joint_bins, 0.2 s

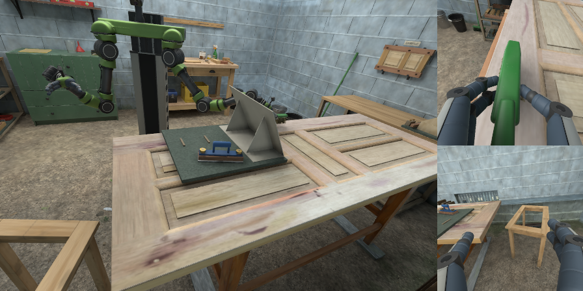R joints 45 5 135 103 -110 57, 473 -283 997, 88 45 -17, 46 -89 0, 124, tips 0 -71 146, 12 70 147, -12 70 146. L joints 71 36 84 1 -58 117, 245 945 875, -35 68 -64, 88 47 1, 24, tips 0 21 144, 12 -25 146, -12 -16 145. Torso joints 426. Base. Camera 1548 512 1373, -86 5 -51, 0 100 10

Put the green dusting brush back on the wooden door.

128 128 128 128 128 128 251 128 128 128 128 128 128 128 128 128 128 128 128 128 128 128 19 128 128 128 128 128 128 128 128 128 128 128 128 128
